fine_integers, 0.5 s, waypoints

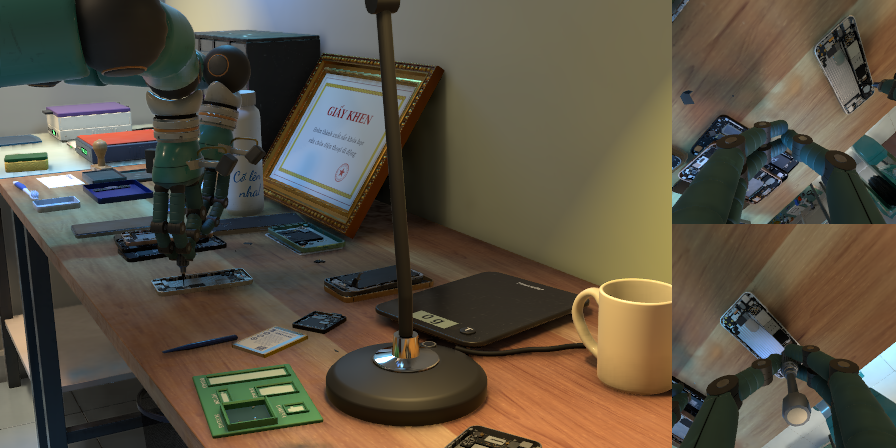R 517 -88 59, 0 0 -100, -70 -71 0, 3, tips 0 -9 145, 12 9 146, -12 13 145. L 580 46 55, -29 -12 -95, -70 -65 29, 0, tips 0 6 145, 12 -4 146, -12 -3 146. Base. Camera 172 -1256 391, 43 87 -25, 90 -45 -2
51694,-8828,5910,29055,-11879,31,301,0,-939,14503,1152,852,14551,-1151,1293,14523,58016,4555,5462,26502,-11751,-3186,0,0,567,14510,1152,-394,14625,-1152,-317,14632,0,0,0

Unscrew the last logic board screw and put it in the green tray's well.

51698,-8826,5863,29053,-11879,40,0,0,461,13803,1152,453,14352,-1152,-408,13724,58031,4557,5455,26502,-11750,-3187,0,0,388,14444,1151,-241,14542,-1151,-162,14586,23,0,0
